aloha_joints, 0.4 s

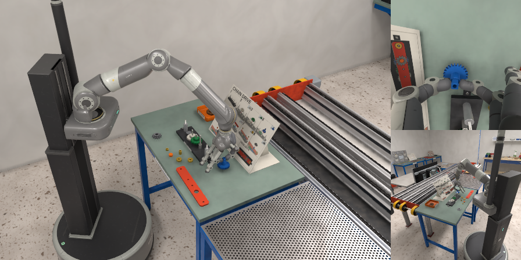R joints -16 60 -30 77 17 60 109, 719 -20 51, 0 0 -100, -84 -54 0, 15, tips 0 -21 158, 30 111 168, 0 17 160, -30 110 169. Torso joints 798. Base. Camera 704 -1501 1352, -7 80 -60, 100 9 0
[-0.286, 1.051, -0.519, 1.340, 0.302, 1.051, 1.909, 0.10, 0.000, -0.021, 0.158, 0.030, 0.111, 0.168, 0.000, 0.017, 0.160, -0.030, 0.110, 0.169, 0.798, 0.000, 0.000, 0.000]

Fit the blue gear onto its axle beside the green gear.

[-0.381, 0.887, -0.569, 1.466, 0.242, 1.107, 1.930, 0.00, 0.000, -0.015, 0.155, 0.030, 0.100, 0.175, 0.000, 0.007, 0.155, -0.030, 0.109, 0.170, 0.798, 0.000, 0.000, 0.000]
